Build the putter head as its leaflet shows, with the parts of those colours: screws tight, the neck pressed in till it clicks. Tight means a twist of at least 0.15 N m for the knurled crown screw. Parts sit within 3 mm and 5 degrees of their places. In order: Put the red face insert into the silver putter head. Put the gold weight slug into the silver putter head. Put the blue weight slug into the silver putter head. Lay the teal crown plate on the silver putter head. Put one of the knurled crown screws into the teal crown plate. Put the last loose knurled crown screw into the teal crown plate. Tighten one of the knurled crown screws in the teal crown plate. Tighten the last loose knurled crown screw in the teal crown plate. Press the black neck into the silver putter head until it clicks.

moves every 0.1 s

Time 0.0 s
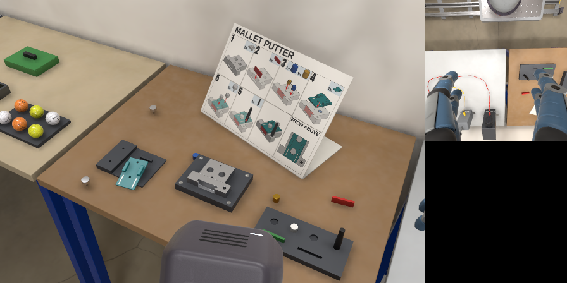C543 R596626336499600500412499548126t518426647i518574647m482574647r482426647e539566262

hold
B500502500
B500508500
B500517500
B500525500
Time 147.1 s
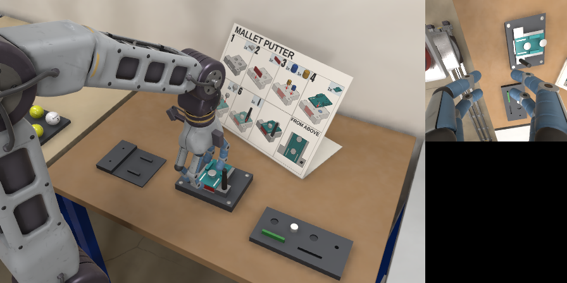C543 R495666407501600502562498578050t518467647i518533646m482532646r482467646e436564344

done
